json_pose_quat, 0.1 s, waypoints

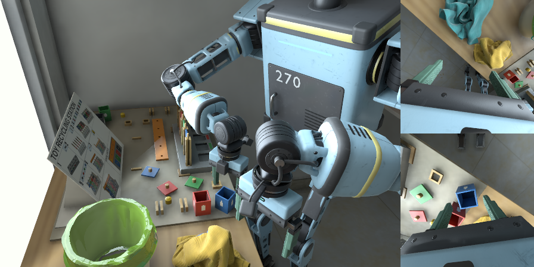R 356 -44 103, -1 0 -100, -24 97 0, 72. L 535 227 269, 0 0 -100, 0 -100 0, 110. Base. Camera 908 465 771, -55 -64 -54, -76 65 1
{"right": {"position": [0.356, -0.044, 0.103], "rotation": [0.005, 0.120, -0.993, -0.001], "gripper": 0.072}, "left": {"position": [0.535, 0.227, 0.269], "rotation": [0.000, -1.000, -0.001, 0.000], "gripper": 0.110}, "base": [0.000, 0.000, 0.000]}

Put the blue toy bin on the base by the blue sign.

{"right": {"position": [0.356, -0.042, 0.099], "rotation": [0.003, 0.121, -0.993, -0.001]}, "base": [0.001, 0.000, 0.001]}
